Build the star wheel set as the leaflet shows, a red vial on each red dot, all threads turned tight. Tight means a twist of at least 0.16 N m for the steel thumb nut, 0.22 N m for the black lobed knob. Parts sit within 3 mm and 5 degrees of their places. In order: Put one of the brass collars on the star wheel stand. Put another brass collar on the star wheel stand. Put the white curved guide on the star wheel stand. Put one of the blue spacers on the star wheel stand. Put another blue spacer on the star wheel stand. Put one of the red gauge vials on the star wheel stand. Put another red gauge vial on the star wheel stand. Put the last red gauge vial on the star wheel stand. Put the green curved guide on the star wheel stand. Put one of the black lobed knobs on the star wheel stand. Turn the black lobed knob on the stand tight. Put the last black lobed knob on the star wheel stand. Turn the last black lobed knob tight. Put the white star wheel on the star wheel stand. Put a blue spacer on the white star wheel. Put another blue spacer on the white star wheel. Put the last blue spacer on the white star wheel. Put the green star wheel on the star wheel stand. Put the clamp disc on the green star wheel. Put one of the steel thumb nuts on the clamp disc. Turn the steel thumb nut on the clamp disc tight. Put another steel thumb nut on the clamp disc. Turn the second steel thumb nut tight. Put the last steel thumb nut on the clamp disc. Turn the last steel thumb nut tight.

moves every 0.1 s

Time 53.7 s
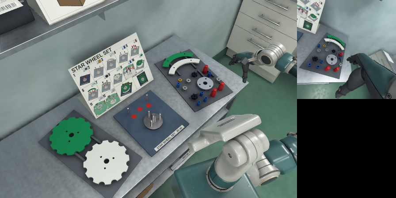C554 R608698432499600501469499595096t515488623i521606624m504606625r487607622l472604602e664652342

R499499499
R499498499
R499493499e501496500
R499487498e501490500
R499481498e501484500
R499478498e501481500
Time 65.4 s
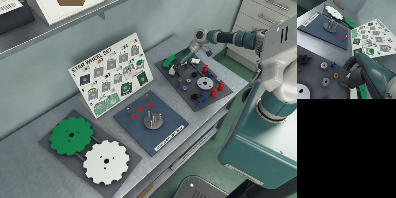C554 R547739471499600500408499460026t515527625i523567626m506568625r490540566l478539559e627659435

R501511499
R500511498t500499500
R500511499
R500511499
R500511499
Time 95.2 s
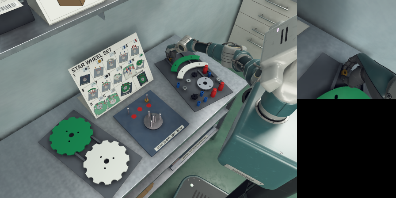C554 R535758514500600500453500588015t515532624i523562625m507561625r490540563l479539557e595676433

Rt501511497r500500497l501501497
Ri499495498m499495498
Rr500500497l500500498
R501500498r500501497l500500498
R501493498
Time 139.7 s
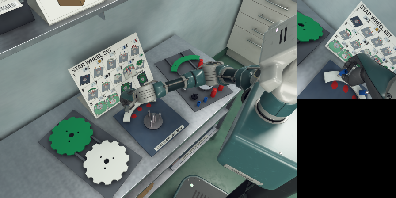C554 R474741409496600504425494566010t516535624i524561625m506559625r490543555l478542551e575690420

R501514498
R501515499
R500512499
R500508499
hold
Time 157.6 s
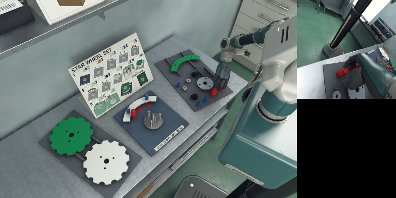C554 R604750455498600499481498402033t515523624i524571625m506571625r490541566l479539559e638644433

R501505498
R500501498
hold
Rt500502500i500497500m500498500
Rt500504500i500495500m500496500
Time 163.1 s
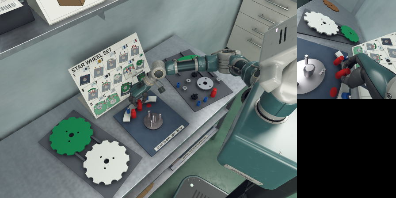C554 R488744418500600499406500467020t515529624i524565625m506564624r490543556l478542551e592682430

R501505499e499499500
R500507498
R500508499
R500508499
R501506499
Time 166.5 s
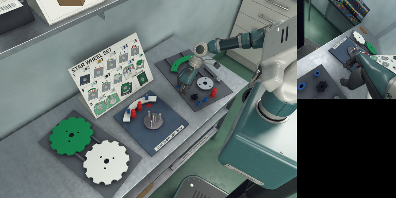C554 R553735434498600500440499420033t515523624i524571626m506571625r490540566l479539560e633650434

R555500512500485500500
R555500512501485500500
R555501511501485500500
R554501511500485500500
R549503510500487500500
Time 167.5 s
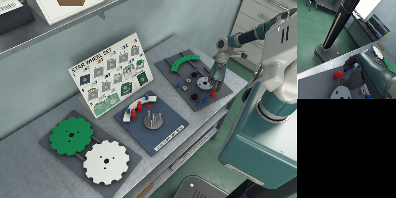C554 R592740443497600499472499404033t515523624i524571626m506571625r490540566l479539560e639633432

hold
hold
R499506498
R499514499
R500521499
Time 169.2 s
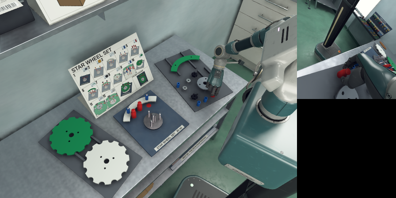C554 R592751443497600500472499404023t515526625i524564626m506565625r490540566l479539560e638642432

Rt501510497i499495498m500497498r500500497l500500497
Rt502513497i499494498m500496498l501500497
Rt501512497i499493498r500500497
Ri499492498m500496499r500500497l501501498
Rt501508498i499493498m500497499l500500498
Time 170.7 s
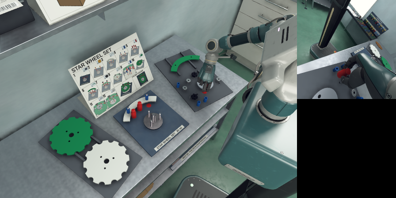C554 R575738440498600500471499404021t515528624i524564625m506564624r490541556l478542551e638640433

R448492488500502500500r500502499
R447494488e479534505
R448496488500502500500e475533505
R448497488500502500500e471533504
R448497488e468532503
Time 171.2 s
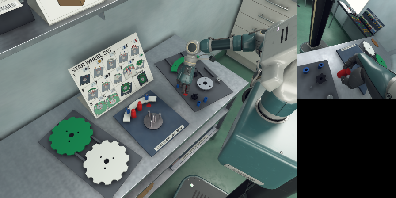C554 R547736434498600499468499405021t515528624i524564625m506564624r490543556l478542551e627658435

R448497488500501500500e465529502
R448499488500502500500e461526501
R448500488
R448500488500501500500
R448501488
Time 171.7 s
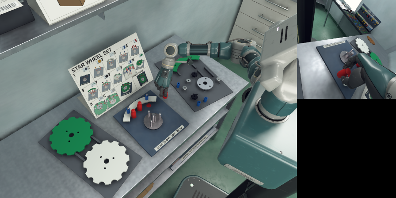C554 R519735428499600499466499406021t515528624i524564625m506564624r490543556l478542551e605671435

R450504488500502501500
R456508489
R464511490t502511497i499493498m500496499
R477512494501501500500t502512497i499492498
R490511497t502513497m500495499
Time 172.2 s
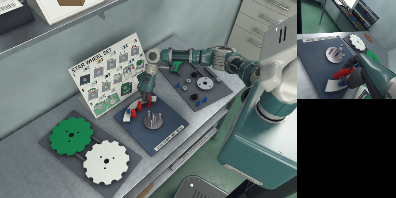C554 R500740424499600499464499407020t515528624i524564626m506563625r490543556l478542551e585679431

R499507499t501508498i499494498m500498499
R501503498
hold
hold
R500501498
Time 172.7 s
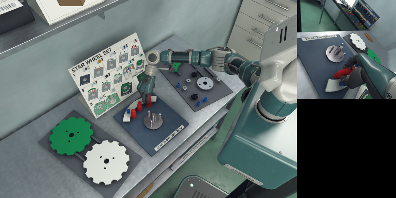C554 R500742424499600499464499407021t515528624i524564625m506564624r490543556l478542551e585679430

R501504498501500501500
R501505498
R501504499
R500504499
R500505499
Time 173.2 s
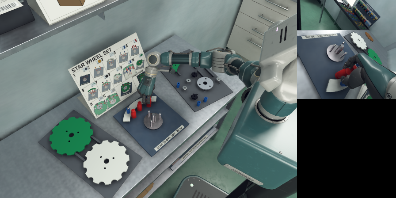C554 R500744423498600500464499407021t515528624i524564625m506564624r490543556l478542551e585680430

R500507499
R501508499
R501507498
R501505498
R500503499
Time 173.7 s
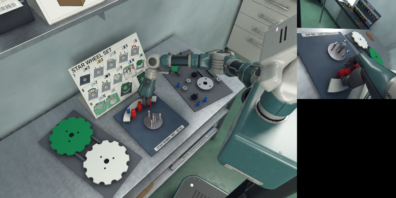C554 R500748423498600500464499407021t515528624i524564625m506564624r490543556l478542551e584682429

hold
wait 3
Rt500507499i500495499
Rt500502500i500498500m500499500
Rt500499500i500501500m500501500
Rt500499500i499501500m500502500
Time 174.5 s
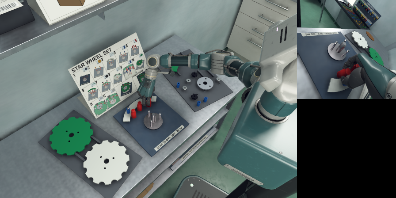C554 R500748423498600500464499407022t515527624i524565626m506564625r490543556l478542551e584682429

Rt500498500i500502500m500502500
Rt500498500i500503500m500503500
Rt500498500
Ri500503500m500503500r500498502l500499502
Rr500499504
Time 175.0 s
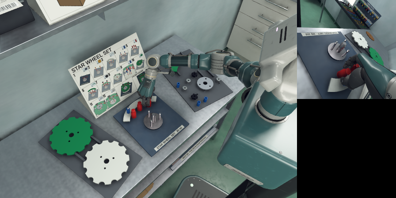C554 R500748424498600500464499407029t515525624i524569626m506568624r490542556l478542551e584682429

Rt500499500m500502501r500497505l501498505
R501498498r500499506l501499503
R501491498l501498503
R501483499t500497500i500503500m500502500r500500504l501498503e503492506
R502474502500502500500t500492500i500508500m500508500r500500502e506488509
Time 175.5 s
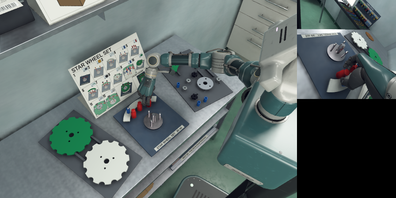C554 R500745423498600500464499407032t515523624i524570626m506570625r490540564l479539557e585680430

R504470507500506500500t500492500i500508500m500508500r500500502l500500502
R509477515500511500500
R514490522500515500500l500501501
R517498526500517500500
R516499526500518500500
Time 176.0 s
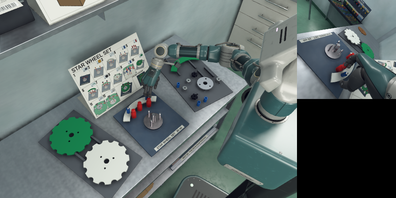C554 R505736433498600500446499416048t515516624i524578626m506578625r490540566l479539559e595675434

R516499525500519500500
R515499525500519500500
R516499526500518500500
R516500526501518500500
R516500526501518500500
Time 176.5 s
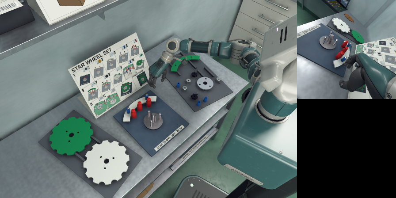C554 R513737447498600500421499439048t515516624i524578626m506578625r490540566l479539559e606672435

R517499526500518500500e517490502
R517499527500518500500e516489502
R516499527501518500500
R516500526501518500500
R516500525500518500500
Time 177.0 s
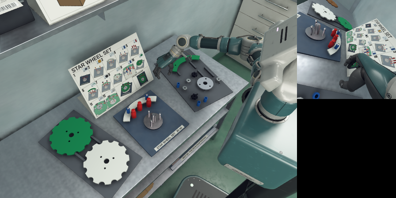C554 R522737462499600501405499469048t515516624i524578626m506578625r490540566l479539559e615667435

R516499526500518500500
R517499526500518500500
R517500527501518500500
R516501526501518500500
R516501525500518500500
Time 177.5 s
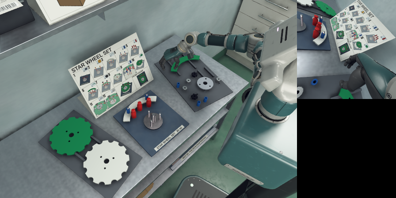C554 R530738477499600501400499502048t515516624i524578626m506578625r490540566l479539559e621664435

R516501525500518500500
R516502526501518500500
R516502526501518500500
R516503526501518500500
R516505526500518500500
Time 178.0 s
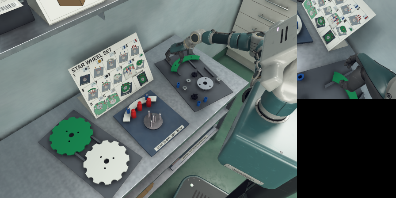C554 R539739491499600501406499534048t515516624i524578626m506578625r490540566l479539559e623662435

R516507525500518500500
R515510524500518500500
R514513521501517500500e492504501
R511516517501514500500
R507515510501509499500
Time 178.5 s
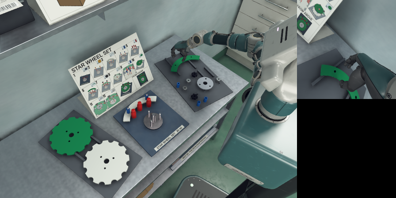C554 R546746504499600500421499561048t515516624i524578626m506578625r490540566l479539559e620664435

R503513503500504499500
R501507500
hold
hold
hold
hold
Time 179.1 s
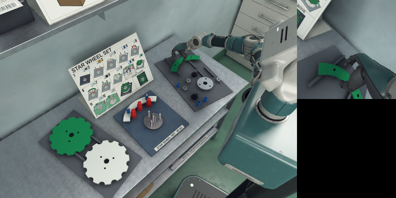C554 R547750505500600500423500564048t515516624i524578626m506578625r490540566l479539559e617667435

R500502498501501500500
R499506498
R499510498
R500512498
R500510498
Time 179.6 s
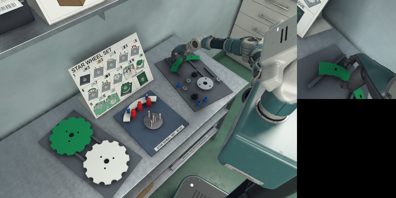C554 R546754505500600501424500564048t515516624i524578626m506578625r490540566l479539559e615669434

R501505498
R500501498
hold
hold
Rt500503500i500497500m500497500
Rt500505500i500494500m500495500
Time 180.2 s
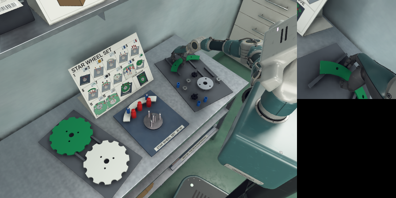C554 R546756505500600501424500564047t515516624i524578626m506578625r490540566l479539559e615670434

Rt500505500m500495500
Rt500504500i500494500m500495500
Rt500504500i500494500m500495500
Rt500504500i500494500m500495500
Rt500499500i500499500m500495500
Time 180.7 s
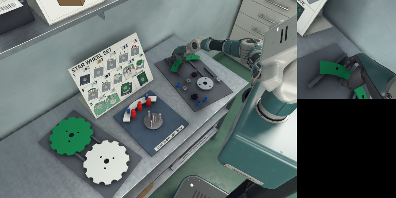C554 R546756505500600501424500564034t515521624i524569626m506570626r490540566l479539559e615670434

Rt501515497i499492498m500493498r500500499l500500499
Rt503532490i498485495m499487494r500500497l500500498
Rt505544482i497479493m499481491l501500497
Rt505542482r500500497
Rt505543481i497477492m500480491r500500497l501501498
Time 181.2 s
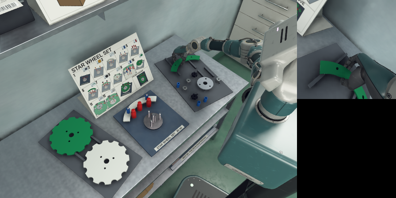C554 R546756505500600501424500564030t515523624i523568625m506568625r490540562l479539556e615670434

Rt505542482l501501498
Rr500500497l500500498
Rl500500498
Rr500501497l500500498
hold
Rr500501498l500501498
R501498497
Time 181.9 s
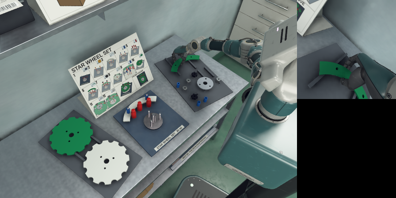C554 R546756505500600501424500564030t515523624i524568625m508568625r490541558l479540552e615670434

hold
Ri497478492r499501499l500501499
hold
hold
R499496498
R500493498
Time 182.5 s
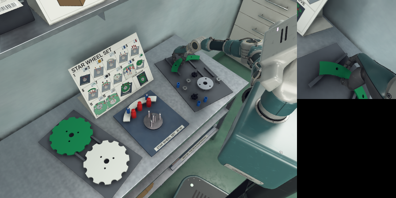C554 R546756505500600501424500564030t515523624i524568625m508568625r490542556l478542551e615670434

R500488498
R500485498
R501486498
R500490498t506543481r500501500
R500494498
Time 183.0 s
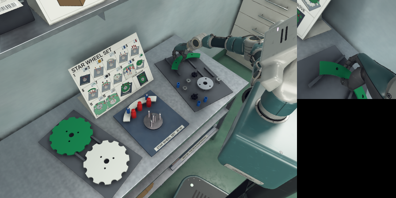C554 R546750505500600501424500564030t515523624i524568625m508568625r490542556l478542551e618667435

hold
hold
hold
R500494497
R499488495
R494482490
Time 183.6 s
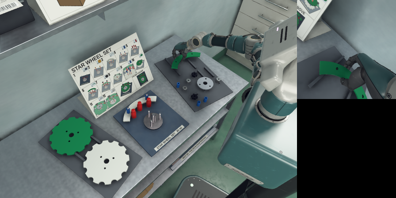C554 R546748505500600501424500565030t515523624i524568625m508568625r490543556l478542551e619665435

R487479482500499500500
R478479471
R472481462500498500500
R467485457
R467488456500499500500
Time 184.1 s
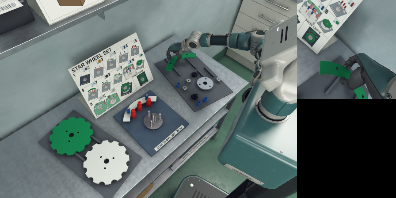C554 R535738490500600501422499563030t515523624i524568625m508568625r490543556l478542551e622660436

R466491455500498500500
R466493455
R465495455500498499500
R466496455e482513500
R466496455500498500500
